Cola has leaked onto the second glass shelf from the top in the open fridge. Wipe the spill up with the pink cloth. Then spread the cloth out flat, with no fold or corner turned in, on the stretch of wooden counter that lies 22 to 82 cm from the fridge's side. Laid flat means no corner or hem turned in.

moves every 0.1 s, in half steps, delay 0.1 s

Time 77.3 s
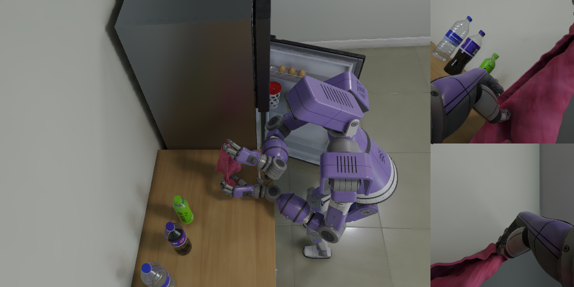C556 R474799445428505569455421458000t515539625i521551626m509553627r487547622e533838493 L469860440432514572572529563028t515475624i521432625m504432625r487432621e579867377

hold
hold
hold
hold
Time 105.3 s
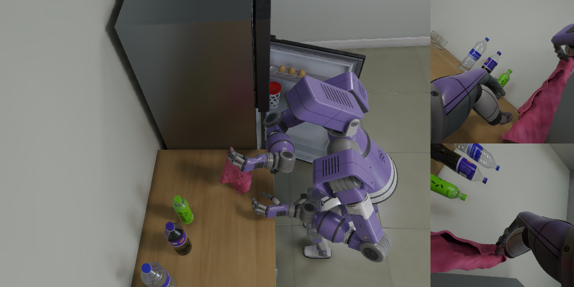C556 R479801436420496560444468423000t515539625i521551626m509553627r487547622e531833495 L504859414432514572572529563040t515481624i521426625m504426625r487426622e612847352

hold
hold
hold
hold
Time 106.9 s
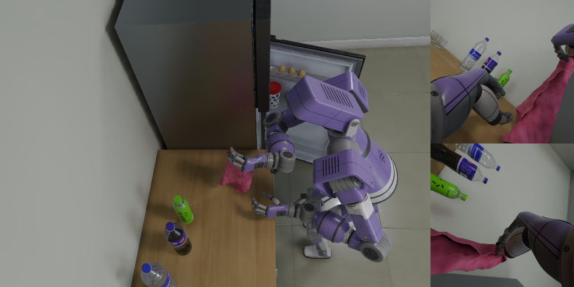C556 R479801436420496560444469423000t515539625i521551626m509553627r487547622e531833495 L504859414432514572572529563040t515481624i521426625m504426625r487426622e612847352

hold
hold
hold
hold
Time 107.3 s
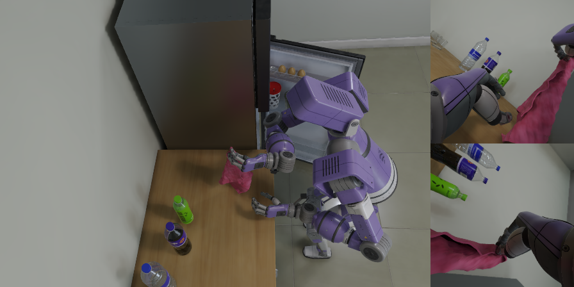C556 R479801436420496560444469423000t515539625i521551626m509553627r487547622e531833495 L504859414432514572572529563040t515481624i521426625m504426625r487426622e612847352

hold
hold
hold
L493506504501496497500t500503500i500497500m500497500r500497500
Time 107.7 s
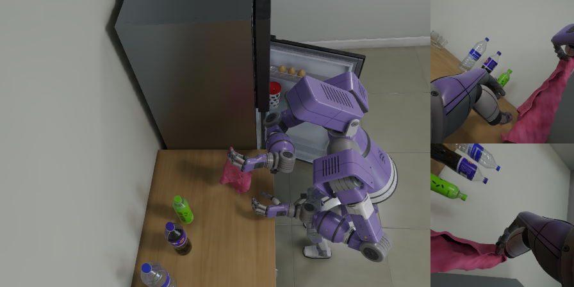C556 R479801436420496560444469423000t515539625i521551626m509553627r487547622e531833495 L504859414432514572572529563040t515481624i521426625m504426625r487426622e612847352

L485510510502492496500
L472518519504484495500r500497500
L460524524503478493500
L455528530505474492500
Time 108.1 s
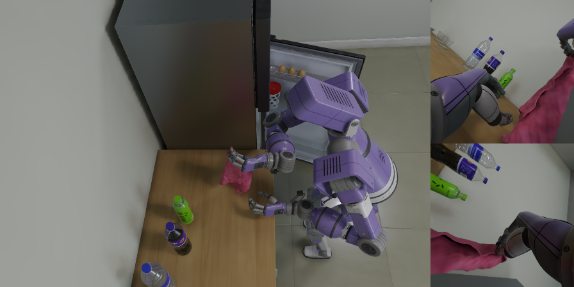C556 R479801436420496560444469423000t515539625i521551626m509553627r487547622e531833495 L500862416426514566567526569045t515483624i521423625m504423625r487422622e612851358

L458528527503474491500
L468522521503480493500
L478514514501488494500
L490508507501494497500
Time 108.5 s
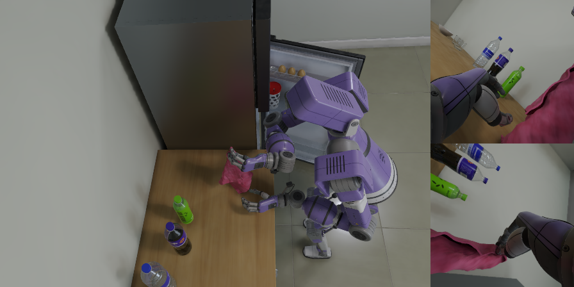C556 R479801436420496560444469423000t515539625i521551626m509553627r487547622e531833495 L491867421418517554557521580046t515483624i521423625m504423625r487422622e609861376

L497502502
hold
hold
hold
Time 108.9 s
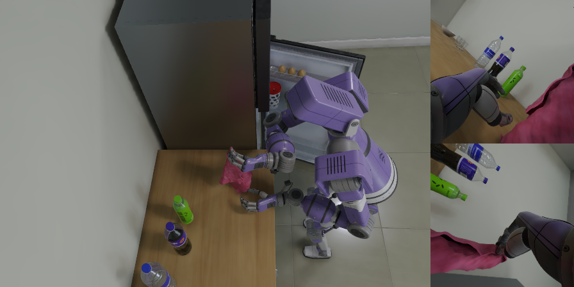C556 R479801436420496560444469423000t515539625i521551626m509553627r487547622e531833495 L491867421417517553555520581046t515483624i521423625m504423625r487422622e608862379

hold
hold
hold
L492500503
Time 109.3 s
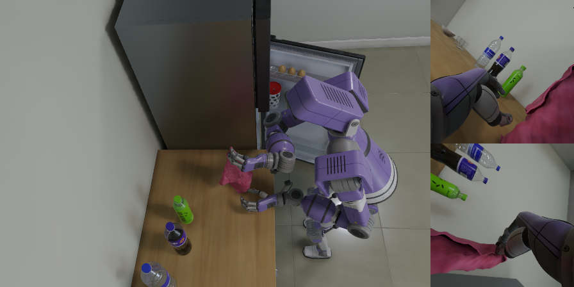C556 R479801436420496560444469423000t515539625i521551626m509553627r487547622e531833495 L491867421417517553555520581046t515483624i521423625m504423625r487422622e608862379

L483500504
L472498509e466510496
L464498511e450512490
L458500513e450512497
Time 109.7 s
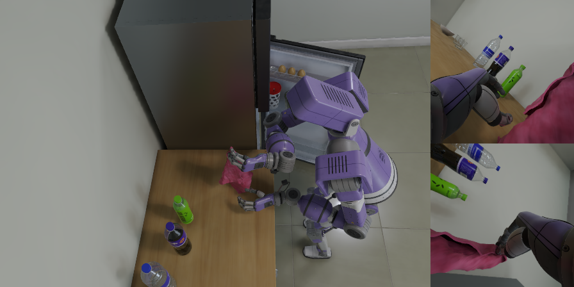C556 R479801436420496560444469423000t515539625i521551626m509553627r487547622e531833495 L486867422417517553555520581046t515483624i521423625m504423625r487422622e604863379

L460500516
L469498522
R500500500 L478500529e467510512
L489500531e469506501
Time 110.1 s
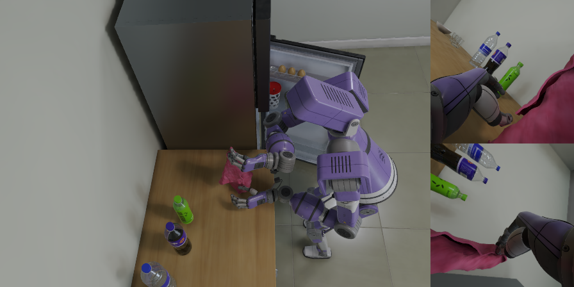C556 R479801436420496560444469423000t515539625i521551626m509553627r487547622e531833495 L479867426417517553555520581046t515483624i521423625m504423625r487422622e596866381

L498500530e479504504
L504498531e490504514
L505498530e489504509
L504498524e486502500
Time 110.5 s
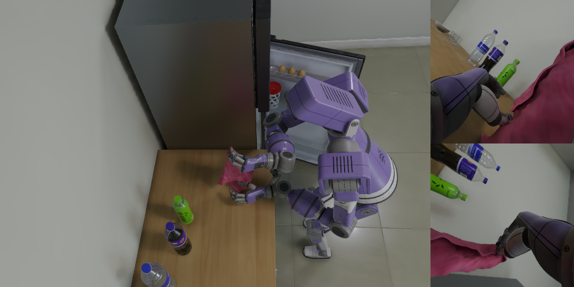C556 R479801436420496560444469423000t515539625i521551626m509553627r487547622e531833495 L479867433417517553555520581046t515483624i521423625m504423625r487422622e591867382

L503500515e487500494
L503500508e492500495
hold
hold
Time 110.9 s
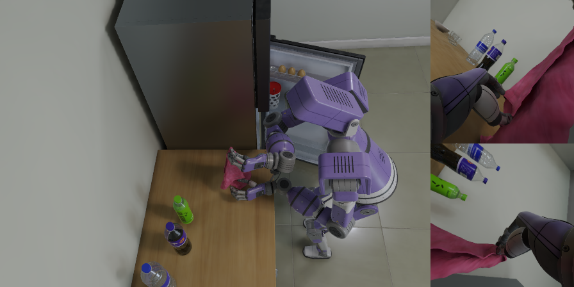C556 R479801435420496560444469423000t515539625i521551626m509553627r487547622e530833495 L479867435417517553555520581046t515483624i521423625m504423625r487422622e589867382

hold
hold
hold
hold
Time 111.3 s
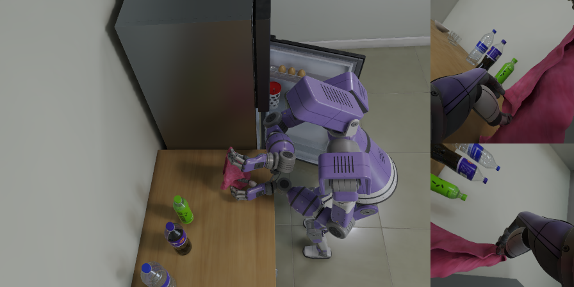C556 R479801436420496560444469423000t515539625i521551626m509553627r487547622e530833495 L479866435417517553555520581046t515483624i521423625m504423625r487422622e588867382

hold
hold
hold
hold
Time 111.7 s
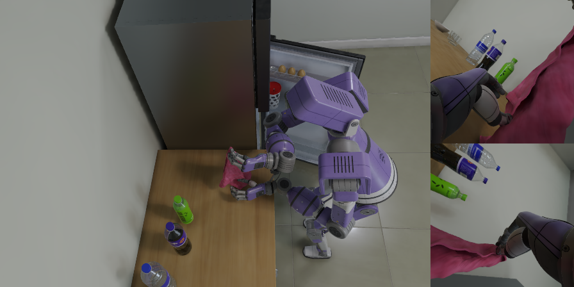C556 R479801436420496560444469423000t515539625i521551626m509553627r487547622e530833495 L479866435417517553555520581046t515483624i521423625m504423625r487422622e588867382

hold
hold
hold
hold
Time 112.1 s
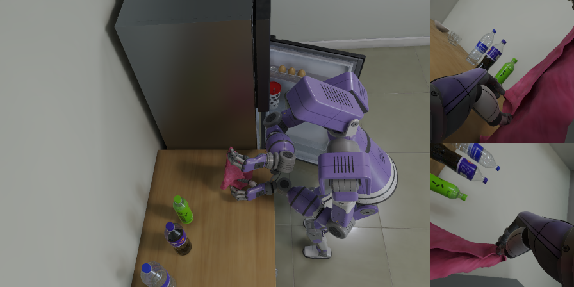C556 R479801436420496560444469423000t515539625i521551626m509553627r487547622e530833495 L479866435417517553555520581046t515483624i521423625m504423625r487422622e588867382

hold
hold
hold
hold
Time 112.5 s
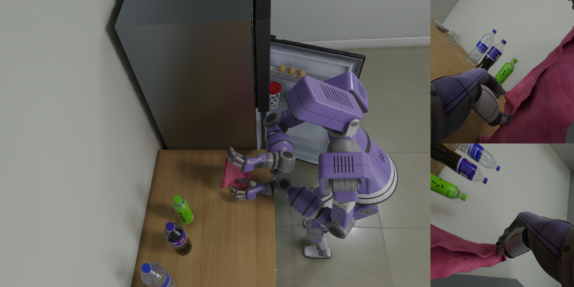C556 R479801436420496560444469423000t515539625i521551626m509553627r487547622e530833495 L479866435417517553555520581046t515483624i521423625m504423625r487422622e588867382

hold
hold
hold
hold
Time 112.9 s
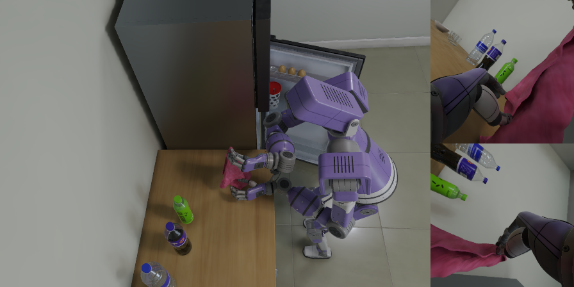C556 R479801436420496560444469423000t515539625i521551626m509553627r487547622e530833495 L479866435417517553555520581046t515483624i521423625m504423625r487422622e588867382

hold
hold
hold
hold
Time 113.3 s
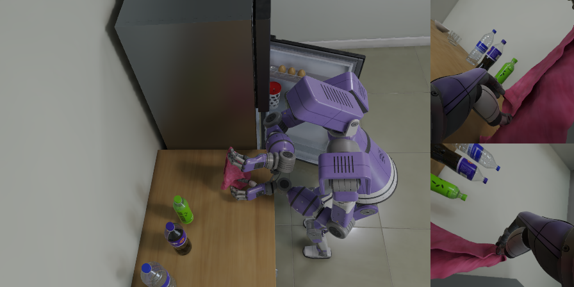C556 R479801436420496560444469423000t515539625i521551626m509553627r487547622e530833495 L479866435417517553555520581046t515483624i521423625m504423625r487422622e588867382

hold
hold
hold
hold
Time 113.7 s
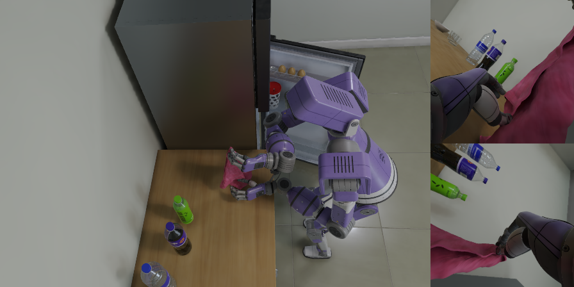C556 R479801436420496560444469423000t515539625i521551626m509553627r487547622e530833495 L479866435417517553555520581046t515483624i521423625m504423625r487422622e588867382

hold
hold
L498496501
L499492503
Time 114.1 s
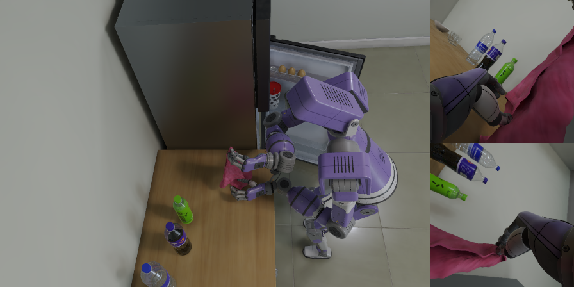C556 R479801436420496560444469423000t515539625i521551626m509553627r487547622e530833495 L479866435417517553555520581046t515483624i521423625m504423625r487422622e588867382

L499484506
L499478506
L498472504
L498472501
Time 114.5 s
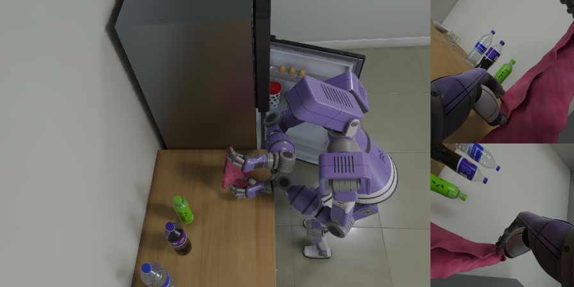C556 R479801436420496560444469423000t515539625i521551626m509553627r487547622e530833495 L479863436417517553555520581046t515483624i521423625m504423625r487422622e588868383

L498472501
L500472500
L499478498
L499486498
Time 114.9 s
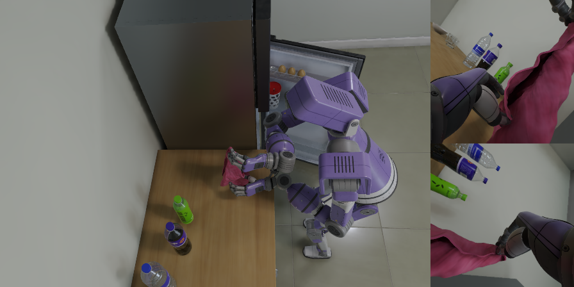C556 R479801436420496560444469423000t515539625i521551626m509553627r487547622e530833495 L479857437417517553555520581046t515483624i521423625m504423625r487422622e587868384

hold
hold
hold
hold
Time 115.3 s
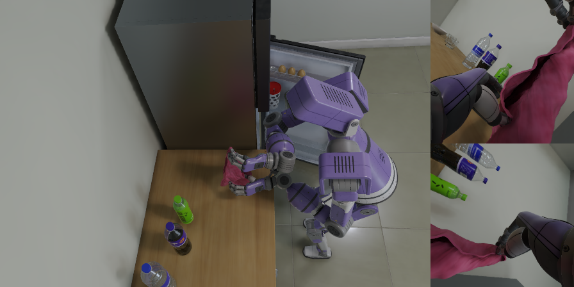C556 R479801436420496560444469423000t515539625i521551626m509553627r487547622e530833495 L478856436417517553555520581046t515483624i521423625m504423625r487422622e587868383

hold
hold
hold
hold
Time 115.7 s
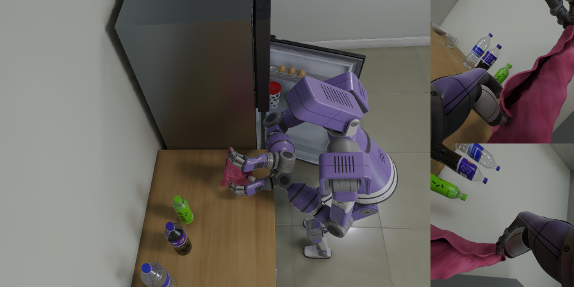C556 R479801436420496560444469423000t515539625i521551626m509553627r487547622e530833495 L478856436417517553555520581046t515483624i521423625m504423625r487422622e587868383

hold
hold
hold
hold
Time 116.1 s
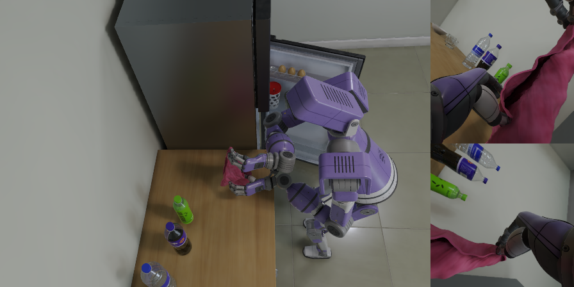C556 R479801436420496560444469423000t515539625i521551626m509553627r487547622e530833495 L478856436417517553555520581046t515483624i521423625m504423625r487422622e587868383

hold
hold
hold
hold
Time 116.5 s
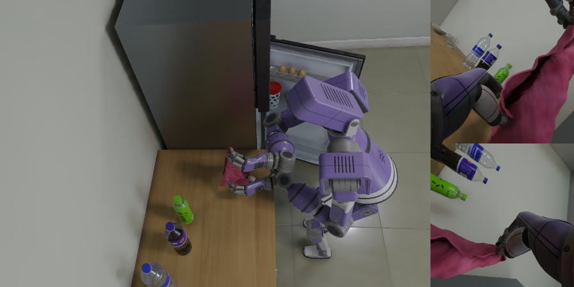C556 R479801436420496560444469423000t515539625i521551626m509553627r487547622e530833495 L478856436417517553555520581046t515483624i521423625m504423625r487422622e587868383

hold
hold
hold
hold
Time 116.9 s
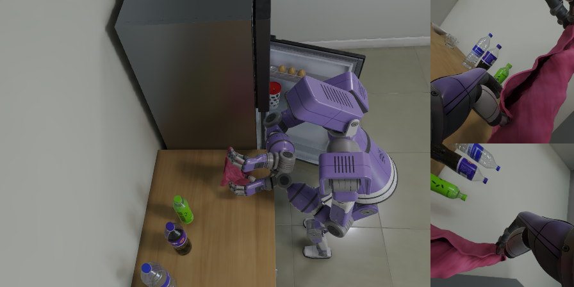C556 R479801436420496560444469423000t515539625i521551626m509553627r487547622e530833495 L478856436417517553555520581046t515483624i521423625m504423625r487422622e587868383

hold
hold
L500494500501500504500
L502488499500500507500
